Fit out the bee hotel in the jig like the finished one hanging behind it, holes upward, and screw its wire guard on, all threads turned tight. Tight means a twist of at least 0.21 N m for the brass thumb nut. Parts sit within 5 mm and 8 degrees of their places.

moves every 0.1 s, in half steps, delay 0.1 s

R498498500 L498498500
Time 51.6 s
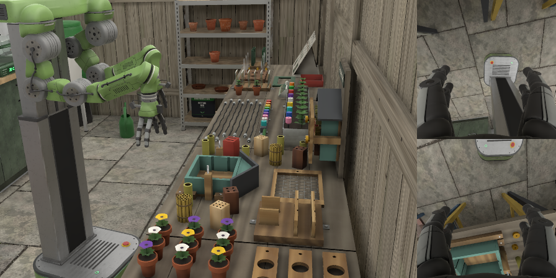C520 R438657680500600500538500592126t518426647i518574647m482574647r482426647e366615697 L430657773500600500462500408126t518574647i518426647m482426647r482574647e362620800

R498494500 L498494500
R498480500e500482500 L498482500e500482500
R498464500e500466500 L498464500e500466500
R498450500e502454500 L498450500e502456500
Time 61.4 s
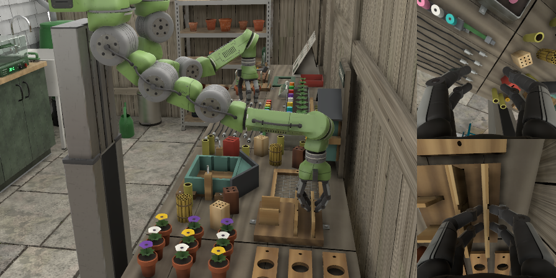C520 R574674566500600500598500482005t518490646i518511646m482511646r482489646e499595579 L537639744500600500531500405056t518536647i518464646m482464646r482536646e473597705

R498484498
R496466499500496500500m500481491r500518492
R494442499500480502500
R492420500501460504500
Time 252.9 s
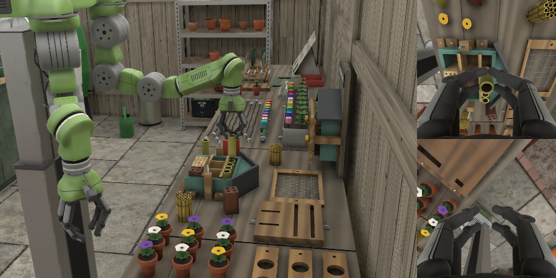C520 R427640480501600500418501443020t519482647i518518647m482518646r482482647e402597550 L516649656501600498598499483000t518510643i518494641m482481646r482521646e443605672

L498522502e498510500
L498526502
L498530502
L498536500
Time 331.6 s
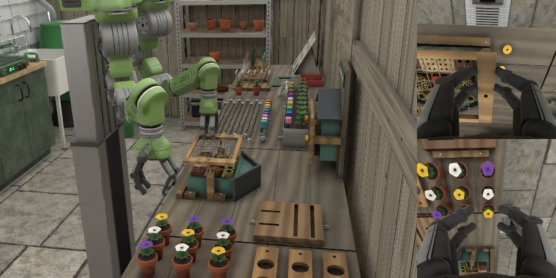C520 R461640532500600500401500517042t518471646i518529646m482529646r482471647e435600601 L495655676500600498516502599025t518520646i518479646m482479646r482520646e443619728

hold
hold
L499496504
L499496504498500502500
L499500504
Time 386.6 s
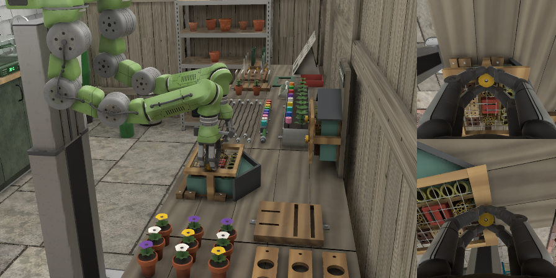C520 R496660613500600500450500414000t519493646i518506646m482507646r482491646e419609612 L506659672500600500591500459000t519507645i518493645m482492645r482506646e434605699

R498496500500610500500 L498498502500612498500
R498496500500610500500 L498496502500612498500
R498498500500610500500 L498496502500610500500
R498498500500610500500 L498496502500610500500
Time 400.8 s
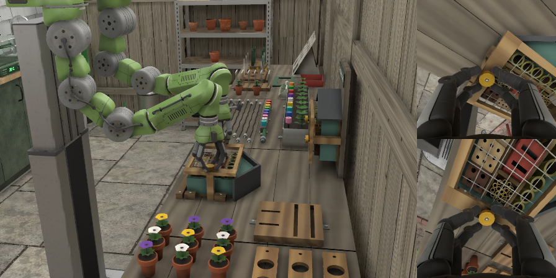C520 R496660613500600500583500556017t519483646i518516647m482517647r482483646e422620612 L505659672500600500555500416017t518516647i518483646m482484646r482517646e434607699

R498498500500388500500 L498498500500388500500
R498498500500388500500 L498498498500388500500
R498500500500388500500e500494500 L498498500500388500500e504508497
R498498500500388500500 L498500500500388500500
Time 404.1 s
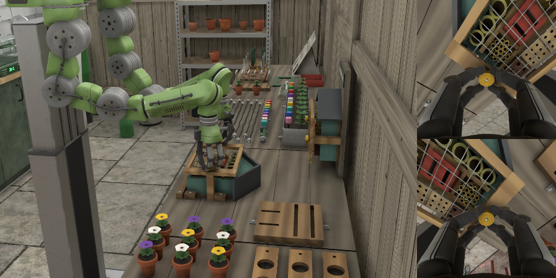C520 R496660613500600500550500413007t519490647i518513647m482508648r482491648e419604612 L506659672500600500413500451007t518513647i518490647m482488647r482510647e438623698

Rt500508497i500489496m500491496r500507496 Lt500494497i500508496m500509497r500494497
Ri500491497r500505497 Lt500493497i500511496m500510496r500492496
R498498500500524500500 L498498500500526498500m500508497
R498498500500568500500r500506497 L498498500500568498500m500506498
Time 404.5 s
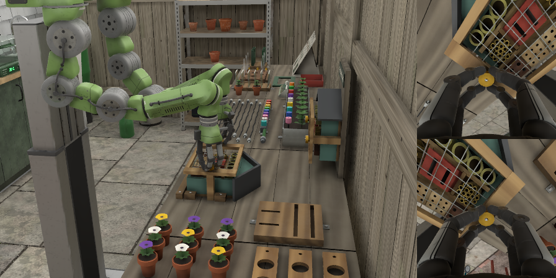C520 R496660613500600500548500413000t519492646i518509646m482507646r482493646e419604612 L506659672500600500412500453001t519509645i518492646m482492645r482508646e438623698

R498498500500600500500t499504499 L496498501500598500500t500498500i500506498m500504499r500495498
R498498500500610500500r500507497 L496498501500610500500
R498498500500610498500t499505498i500493497m500492496r500508497 L498498500500612500500t500497499i500508497m500506498r500494498
R498498500500610498500t500506497i500492497m500490496r500509496 L496498501500612500500t499496498i500510496m500507497r500492497
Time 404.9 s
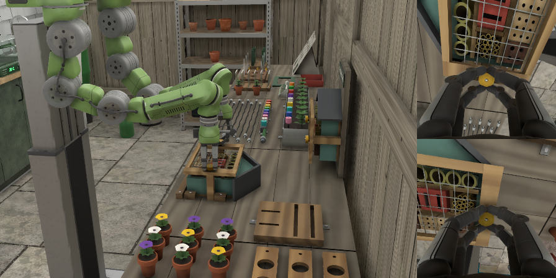C520 R496660613500600500479500402000t519493646i518508646m482507646r482493646e419608612 L506659672501600500403501522000t519508646i518492646m482493645r482507646e437622698

R498498500500612500500t500507497 L496498501500612500500t499495498m500507497
R498498500500612500500 L496498501500612500500
R498498500500610500500i500492497r500509496 L496498501500610500500m500507497
R498498498500610500500 L498498500502610500500i500510496
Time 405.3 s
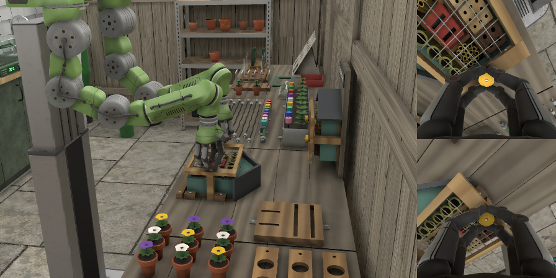C520 R496660613500600500414500449000t519494646i518508646m482506646r482493646e419611612 L506659672500600499451501587000t519507645i518493646m482493645r482507646e436619698

R498498498500610500500 L496498501502610500500m500508497r500492497
R498498498500610500500 L496498501500610500500
R498498498500612500500 L496498501500610500500
R498498498500612500500 L496498501500612500500
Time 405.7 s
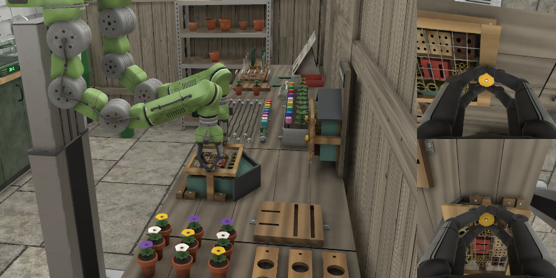C520 R496660613500600500407500538000t519494646i518507646m482506647r482493646e420615612 L506659672500600500539500592000t519507645i518493646m482493645r482507646e436616699

R498498498500610500500 L496498501500612500500
R498498498500610500500 L496498501500610500500
R498498498500610500500 L498498502500610498500
R498498498500610500500 L498498502500612498500
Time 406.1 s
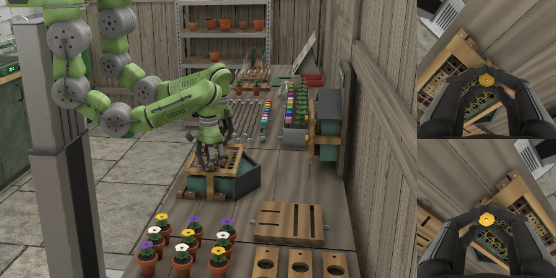C520 R496660613500600500455500589000t519494646i518508646m482507647r482493646e421618612 L506659672500600500590500543000t519507645i518493646m482494645r482507646e435613699

R498498498500612500500 L498498500502612500500
R498498500500610502500 L498498500502610500500
R498498500500610502500e508506500 L498498500500610500500e496466503
R498498498500612500500 L498498500500612498500
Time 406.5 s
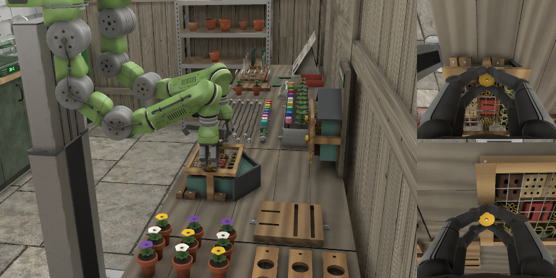C520 R496660613500600500535500594000t519494646i518508646m482506647r482493646e422620612 L506660672500600500593500462000t519507645i518493646m482494645r482507646e434608699

R496498499500610500500 L498498500500610498500
R496498501500610500500 L498498500500610500500
R498498500500610500500 L498498500500612500500
R498498500500610500500 L498498500500612500500
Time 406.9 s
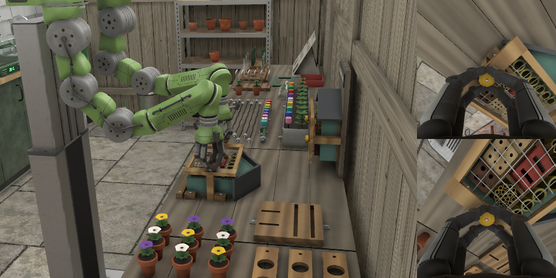C520 R496660613500600500592500538000t519494646i518508646m482506647r482493646e423622612 L506660672500600500535500406000t519507645i518493646m482494645r482507646e434604699

R498498500500612500500 L498498500500610500500
R498498500500612500500 L496498501500610500500
R498498500500610500500 L496498501500612498500
R498498500500610500500 L496498501500612500500
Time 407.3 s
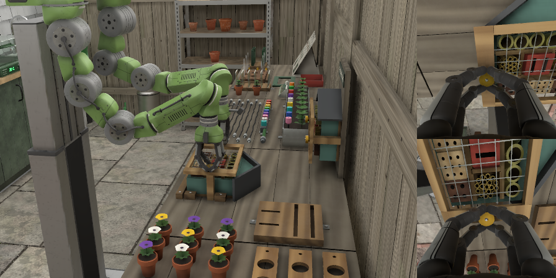C520 R496660613500600500586500449000t519494646i518507646m482506647r482493646e423624612 L506660672500600500446500416000t519507645i518493646m482494645r482507646e433601699

R498498500500586500500 L496498501500586500500
R498498500500542500500 L496498501500542500500
L496498501
hold
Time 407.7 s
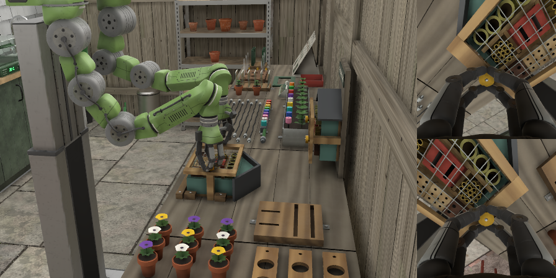C520 R496660613500600500560500420000t519494646i518507646m482506647r482493646e424625612 L506660672501600500418501443000t519507645i518493646m482494645r482507646e433599699

hold
Rt499505498i500494497m500492496r500508497 Li500509496m500506497r500493496
Rt499499499i500500499m500499498r500501499 Lt500502500i500502498m500500499r500499498
Rt499492500i500507500m500507500r500493500 Lt500507501i500493500m500492501r500507500
Rt499490501i500509501m500510501r500491501 Lt500509501i500491500m500490501r500509501
Rt499491501i500509501m500510501r500490501 Lt499508501i500491500m500490501r500509501
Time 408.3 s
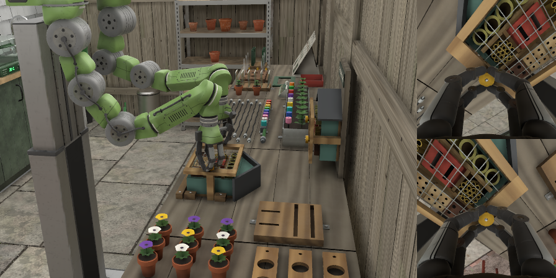C520 R496660613500600500560500420010t519487646i518512646m482511646r482488646e424625612 L506660672500600500418500443010t519513646i518488646m482488646r482512646e433599700

Ri500506501r500492500 Li500493501r500505501
Rt500499500i500502500m500502500r500497500 Lt500501500i500498500m500498500r500502500
Rt500501500r500501500
R498498498500476500500i500499500 L498500500500476500500t500499500i500501500m500501500
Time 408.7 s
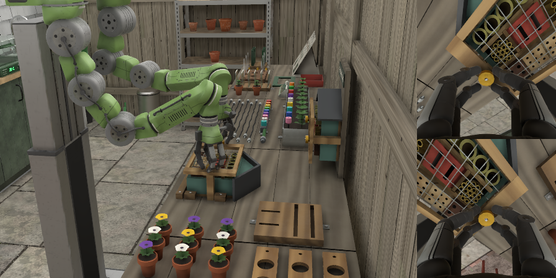C520 R496660613500600500560500420019t518483647i518517646m482517647r482482647e424625612 L505659672500600500418500443019t518517646i518483647m482483646r482517646e433599700

R496498499500432500500r500501500 L498500498500432500500
R496498501500402498500 L498498498500400500500
R496498501500392500500 L498498500500390500500
R498498500500390500500 L498498502500390498500
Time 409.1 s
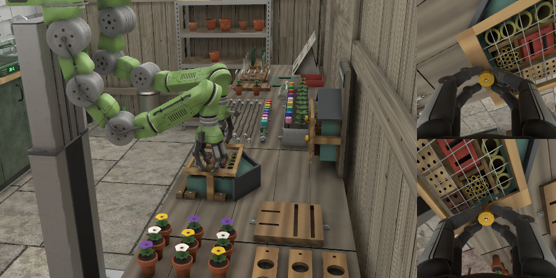C520 R496660613500600500592500461017t518484647i518517647m482517647r482483647e423624612 L505660672500600500459500409017t518516646i518483647m482483646r482517646e433602699

R498500500500390500500 L498498500500390498500
R498498500500390500500 L498498500500390500500
R498498500500390500500 L498498500500388500500
R498498500500390500500 L500500500500388500500
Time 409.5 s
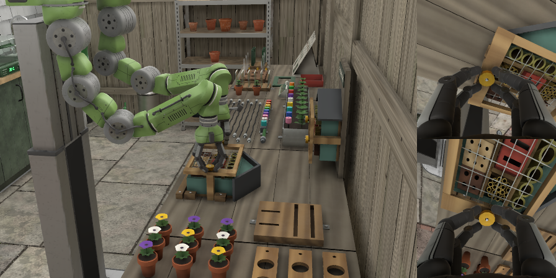C520 R496660613500600500587500550017t518484647i518516647m482517647r482483647e422622612 L505659672500600500548500412017t518516646i518483647m482483646r482517646e434606699

R498498500500388500500 L498500500500390500500
R498500500500390500500 L498498500500390500500
R498498500500390500500 L498498500500390500500
R498498500500390500500 L498498500500390500500
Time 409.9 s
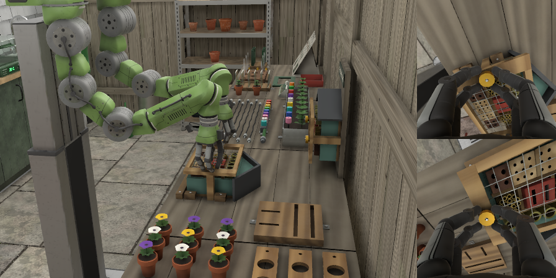C520 R496660613500600500522500598017t518484647i518516647m482517647r482483647e422620612 L506660672500600500597500475017t518516646i518483647m482483646r482517646e434610699

R498498500500390500500 L498498500500388500500
R498500500500388500500 L498498498500388500500
R498498500500388500500 L498500500500390500500
R498498500500390500500 L498500500500390500500
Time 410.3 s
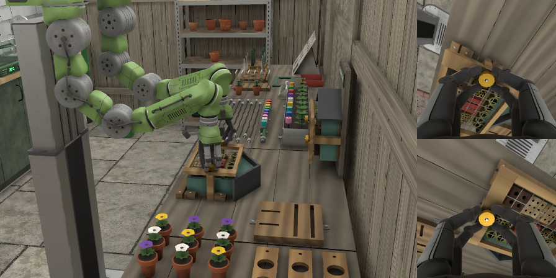C520 R496660613500600500443500582017t518484647i518516647m482517647r482483647e421617612 L506660672500600500584500555017t518516646i518483647m482483646r482517646e435613699

R496498501500390498500 L498498500500388500500
R496500501500390498500 L498498500500390500500
R498500500500390500500 L498498500500390500500
R498498500500390500500 L498500500500390500500e504506499
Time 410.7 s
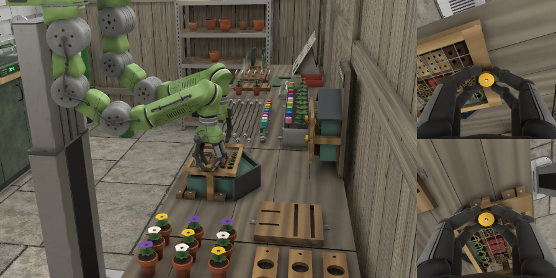C520 R496660613500600500403500524017t518484647i518516647m482517647r482483647e420614612 L505660672500600500526500596017t518516646i518483647m482483646r482517646e436617699

R498498500500390500500 L498500500500390500500
R498498500500390500500 L498498500500388500500
R498500500500388500500 L498498500500388500500
R498498500500388500500 L498498500500388500500
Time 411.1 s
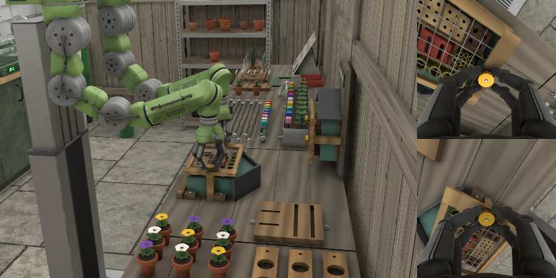C520 R496660613500600500422500437017t518484647i518516647m482517647r482483647e420611612 L506660672500600500439500579017t518516646i518483647m482483646r482517646e436618698

R498498500500390500500 L498498500500390500500
R498498500500390500500 L498500500500390500500
R498498500502390500500 L498500500500390498500
R496500499500390500500 L498498500500388498500
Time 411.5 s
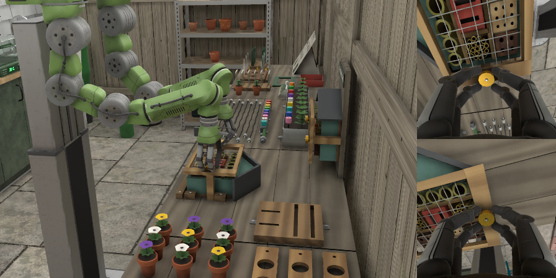C520 R496660613500600500493500400017t518484647i518516647m482517647r482483647e419607612 L506660672500600500400500509017t518516646i518483647m482483646r482517646e437621698

R496500499500388500500 L498498500500388500500
R498498500500414500500 L498498500500414500500
R498498500500458500500e500482500 L498498500500458500500e504504499
hold
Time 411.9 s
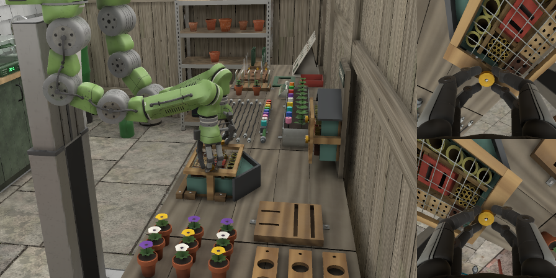C520 R496660613500600500550500414017t518484647i518516647m482517647r482483647e419604612 L506660672500600500413500451017t518516646i518483647m482483646r482517646e438623698

hold
hold
Rt500505500i500495500m500494500r500505500 Lt500495500i500505500m500504500r500496500
hold
Rt500505500i500495500m500494500r500505500 Lt500495500i500505500m500504500r500496500
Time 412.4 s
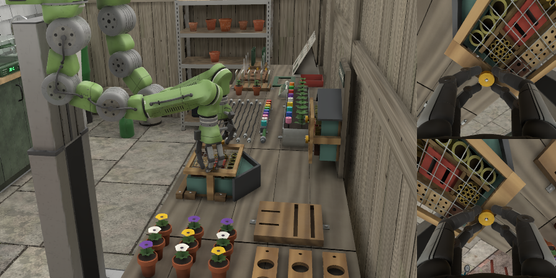C520 R496660613500600500550500414012t518486647i518514647m482514647r482485647e419603612 L506660672500600500413500451012t518514647i518485647m482485646r482515646e438623698

Rt500505500i500498500m500494500r500505500 Lt501500500i500505500m500504500r500495500
Rt500500499i500500499m500494500r500505500 Lt500501500i500505500m500504500
Rt500499500m500494500r500506500 Li500505500m500499500r500495500
Rm500499499r500506499 Li500501500r500495500
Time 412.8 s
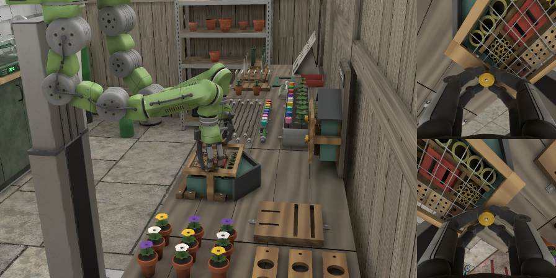C520 R496660613500600500550500414009t518489647i518513647m482509648r482490647e419604612 L506660672500600500413500451007t519513647i518490647m482488647r482511647e438623698

Rt500505499i500495499m500495498r500504498 Lt500496499i500504498m500505499r500497499
Rt500507497i500492498m500492496r500505497 Lt500493497i500510495m500511496r500492495
Lt500493497i500511495m500512496r500491495
R498498500500524500500t500506498 L498498500500524500500m500509496
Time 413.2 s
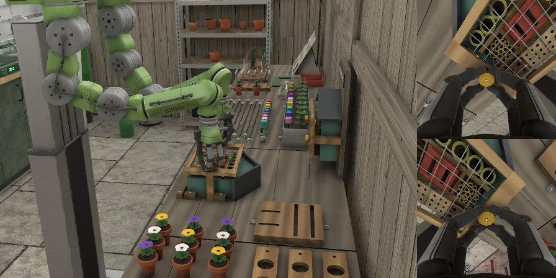C520 R496660613500600500550500414005t519490646i518511646m482507647r482493646e419604612 L506660672500600500413500451000t519509645i518493646m482493645r482508645e438623698

R498498500500568498500 L496498501500568500500t500496499i500509496m500507497
R498498500500600498500r500505498 L496498501500600500500
R498498500500610500500 L496498501500610500500i500509496r500492497
R498498500500610500500i500493497m500491496r500507497 L498498500500610500500
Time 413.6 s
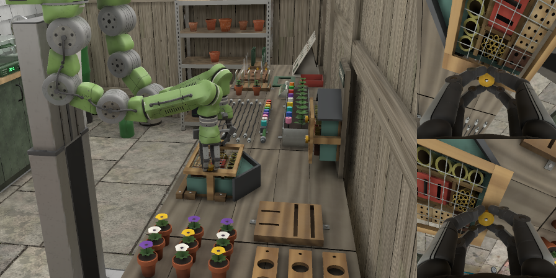C520 R496660613500600500489500401004t519491646i518511646m482507647r482493646e419606612 L506660672500600500401500512000t519508645i518493646m482493645r482507645e437622698

R498498500500610500500t500506498i500492497m500490496 L498498500500610500500t499496498i500510496m500507497
R498498500500610500500t499506497r500508496 L496496501500610500500
R498498500500610500500i500492497 L496496501500610500500
R498498500500610498500m500490495 L498498500500612500500
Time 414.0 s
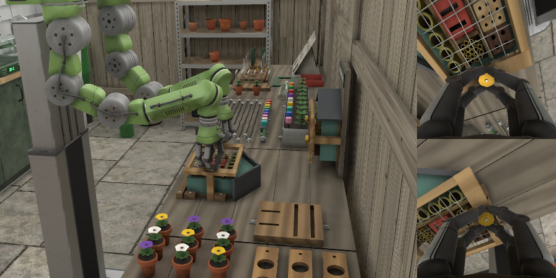C520 R496660613500600500427500432001t519492646i518509646m482506647r482493646e419610612 L506660672500600500433500574000t519507645i518493646m482493645r482507646e436619698

R498496500500610498500i500494498 L498498500500612500500
R498496498500610500500 L496498501500610500500
R500496498500612500500 L498498500500610500500
R500496500500612500500 L498498500500610498500
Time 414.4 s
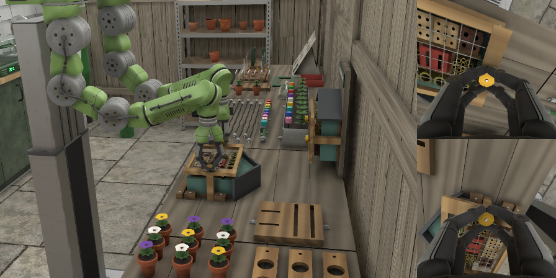C520 R496660613500600500400500507001t519492646i518508646m482506646r482493646e420613612 L506660672500600500509500600000t519508645i518493646m482493645r482507646e436617698

R498496498500610500500 L496496503500610498500
R498496498500610500500 L498496500502610500500
R498498498500610500500 L498498500502612500500
R498496498500612500500 L498496500500612500500
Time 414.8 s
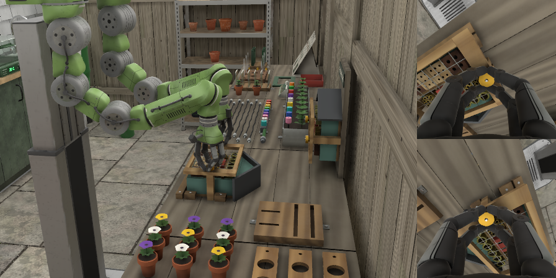C520 R496660613500600500438500578000t519492646i518508646m482506646r482493646e420616612 L506660672500600500579500561000t519508645i518493646m482493645r482507646e435614699

R498496498500610500500 L498496500500610500500
R498498498500610500500 L498498500500610498500
R498496498500610500500 L498498500500610498500
R496496499500610500500 L498496500500610500500
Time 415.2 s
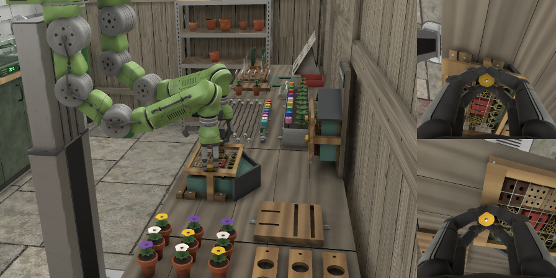C520 R496660613500600500515500599000t519492646i518508646m482506646r482493646e421619612 L506660672500600500599500484000t519508645i518493646m482493645r482507646e434611699

R498496498500610500500 L498496500500610500500
R498496500500612500500 L498496500500612500500
R496496501500612500500 L498496500500612498500
R496496501500610500500 L498498500500610498500
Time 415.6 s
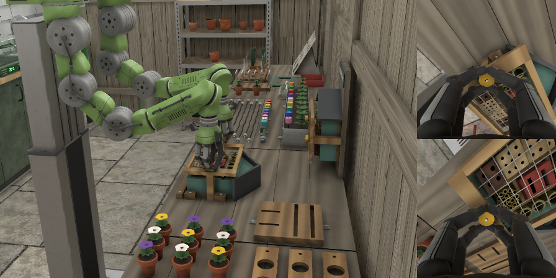C520 R496660613500600500588500548000t519492646i518508646m482506646r482493646e422621612 L506660672500600500546500411000t519508645i518494646m482493645r482507646e434608699

R496496501500610500500 L496496501500610500500
R498496500500610500500 L496496501500610500500
R498496500502612500500 L498498500500612500500
R496496501500612500500 L496496501500612500500
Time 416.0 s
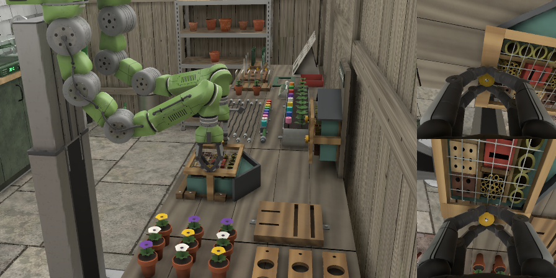C520 R496660613500600500595500468000t519492646i518508646m482506646r482493646e423623612 L506660672500600500466500406000t519508645i518494646m482493645r482507646e434605699

R496496501500610500500 L496496499500610500500e500464500
R498496500500586500500 L496498501500586500500
R498496500500542498500 L496496501500542500500
hold
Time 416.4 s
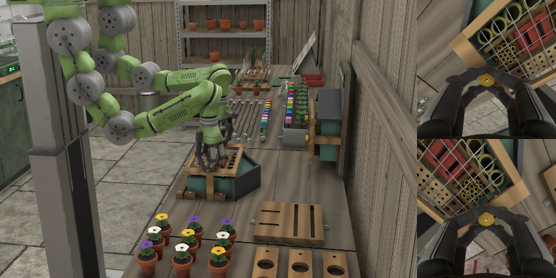C520 R496660613500600500561500421000t519492646i518508646m482506646r482493646e423624612 L506660672500600500420500440000t519508645i518494646m482493645r482507646e433600699

R498496500500500500500t500504498i501497498m501492496r501506497
Rt500505498i501496498m501491496r501507497
Rt499506498i501495498m501490496r501508497
Ri501495498m501490496r501508497 Lt500497499i500508496m500506498r500493497
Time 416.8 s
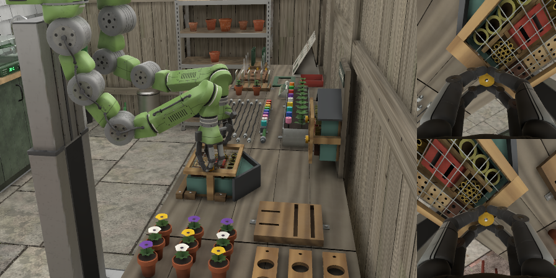C520 R496660613500600500560500420000t519492646i518508645m482506646r482493646e423624612 L506660672500600500419500441000t519508645i518494646m482493645r482507646e433600699

Ri501495498r501508497 Lt500502500i500501498m500499499r500500499
Lt500507501i500493500m500493501r500507500
Lt500508502i500490501m500491502r500509501
L496498501500500498500t500508502i500490501m500491502r500509502
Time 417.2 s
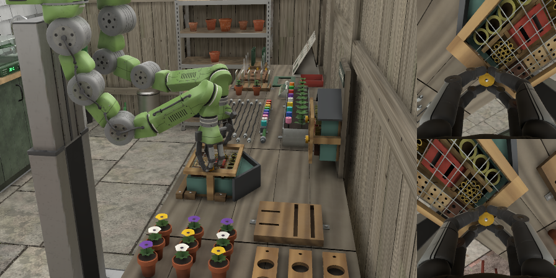C520 R496660613500600500561500420000t519492646i518508645m482506647r482493646e423624612 L506660672500600500419500441006t519512646i518490646m482490645r482511646e433600699

Lt500504501m500494501r500505501
L498500500t500501500i500498500m500498500r500501500
Li500501500
Rt500506497i500493497m500489495r500510496 L498498500500474500500i500501500
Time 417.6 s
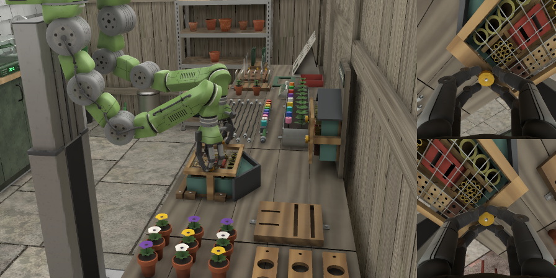C520 R496660613500600500561500420000t519492646i518508646m482506647r482493646e423624612 L506660672501600500419501441019t519517647i518482647m482483647r482517647e433600699

L498498500500430500500
L498498500498398500500
Rt499505498i500494497m500490496r500509496 L498500502498386500500
Rt499506498i500493497m500489495 L498500502500384500500
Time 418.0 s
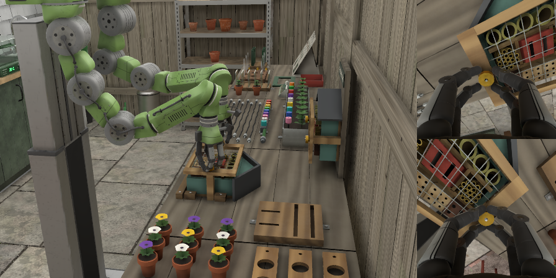C520 R496660613500600500561500420000t519492646i518508645m482506647r482493646e423624612 L506660672500600500472500404018t519517647i518483647m482483647r482517647e433603699

Rt499504498i500496498m500492496r500507497 L498498500500384500500
L498498498500386500500
L498498500500386500500
Ri500495498 L496500501500384500500
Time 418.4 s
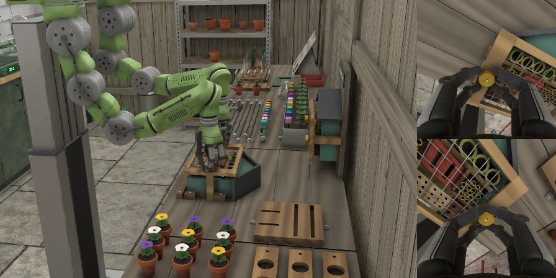C520 R496660613500600500561500420000t519492646i518508646m482506647r482493646e423624612 L506660672500600500554500416018t519517647i518483647m482483647r482517647e434607699

L498498500500384500500
L498498500500386500500
L498500500500386500500
L498500500500386500500
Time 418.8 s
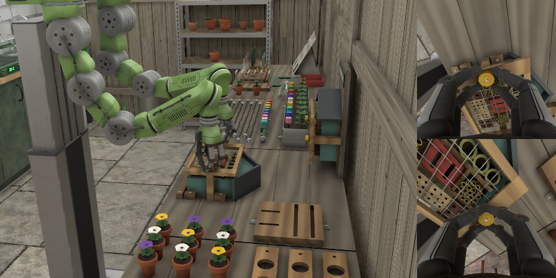C520 R496660613500600500561500420000t519492646i518508646m482506647r482493646e423624612 L506660672501600500599499485018t519517647i518483647m482483647r482517647e434610699

L498498500500384500500
L498498500500410500500
L496500501500456500500
L498498500
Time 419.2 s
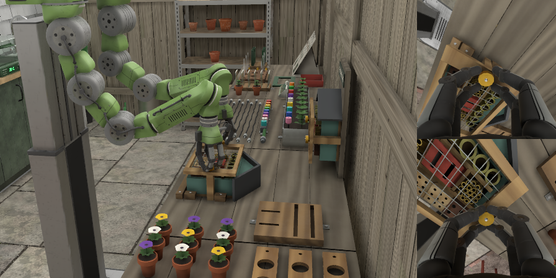C520 R496660613500600500561500420000t519492646i518508646m482506647r482493646e423624612 L506660672500600500589500546018t519517647i518483647m482483647r482517647e435613699

L498498500
hold
Lt500494500i500505500m500505500r500495500
hold
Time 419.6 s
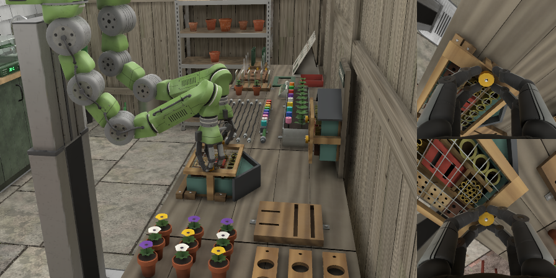C520 R496660613500600500561500420000t519492646i518508646m482506647r482493646e423624612 L506660672500600500589500546015t519516647i518484647m482484647r482516647e435613699

Lt500494500i500505500m500506500r500495500
Lt500494500i500506500m500506500r500495500
Lt500496500i500506500m500501500r500495500
Lt500500499i500506500m500500499r500494500
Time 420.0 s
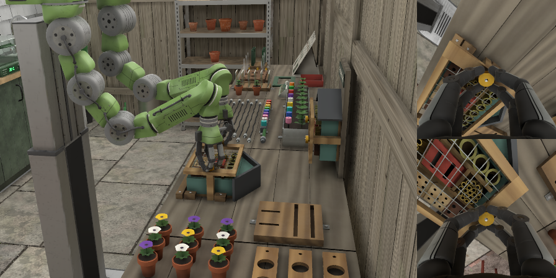C520 R496660613500600500561500420000t519492646i518508646m482506647r482493646e423624612 L506660672500600500589500546002t519509648i518490648m482488648r482510647e435613699

Lt499496498i500504498m500507498r500496498
Lt499492496i500509495m500512495r500491495
L498498500500522500500t500491497i500510495m500513495r500490495
L498498500500562500500t500495498i500508496m500510496r500492496
